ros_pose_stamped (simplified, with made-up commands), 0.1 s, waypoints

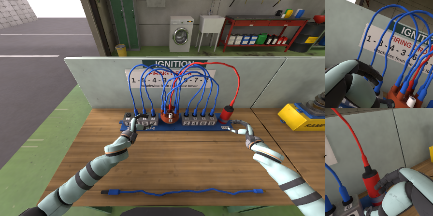R 513 -361 111, 70 57 -42, 67 -73 12, 37, tips 12 14 105, 18 64 106, 4 64 105. L 504 67 158, 50 -81 -31, -87 -48 -14, 41, tips 13 -13 104, 18 -66 105, 4 -66 105. Base. Head 0 38. Camera 133 0 611, 71 0 -70, 0 -100 0
right_pose: {position: {x: 0.5131, y: -0.3610, z: 0.1111}, orientation: {x: -0.773, y: -0.334, z: -0.519, w: 0.148}}
right_gripper: {position: 0.0375}
right_thumb: {thumb_x: 0.0123, thumb_y: 0.0140, thumb_z: 0.1046}
right_index: {index_x: 0.0177, index_y: 0.0640, index_z: 0.1056}
right_middle: {middle_x: 0.0039, middle_y: 0.0642, middle_z: 0.1053}
left_pose: {position: {x: 0.5044, y: 0.0672, z: 0.1577}, orientation: {x: 0.676, y: -0.446, z: 0.531, w: 0.249}}
left_gripper: {position: 0.0407}
left_thumb: {thumb_x: 0.0132, thumb_y: -0.0129, thumb_z: 0.1040}
left_index: {index_x: 0.0176, index_y: -0.0662, index_z: 0.1055}
left_middle: {middle_x: 0.0039, middle_y: -0.0661, middle_z: 0.1054}
base: {forward: 0.0000, left: 0.0000, turn_left: 0.000}
head: {pan: 0.001, tilt: 0.672}

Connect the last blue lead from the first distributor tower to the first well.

right_pose: {position: {x: 0.4832, y: -0.3811, z: 0.1111}, orientation: {x: -0.790, y: -0.409, z: -0.441, w: 0.118}}
right_gripper: {position: 0.0371}
right_thumb: {thumb_x: 0.0124, thumb_y: 0.0132, thumb_z: 0.1049}
right_index: {index_x: 0.0177, index_y: 0.0642, index_z: 0.1056}
right_middle: {middle_x: 0.0039, middle_y: 0.0645, middle_z: 0.1058}
left_pose: {position: {x: 0.4744, y: 0.0872, z: 0.1477}, orientation: {x: 0.705, y: -0.507, z: 0.450, w: 0.206}}
left_gripper: {position: 0.0412}
left_thumb: {thumb_x: 0.0125, thumb_y: -0.0124, thumb_z: 0.1049}
left_index: {index_x: 0.0175, index_y: -0.0667, index_z: 0.1053}
left_middle: {middle_x: 0.0039, middle_y: -0.0667, middle_z: 0.1050}
base: {forward: 0.0003, left: 0.0011, turn_left: 0.000}
head: {pan: -0.003, tilt: 0.669}
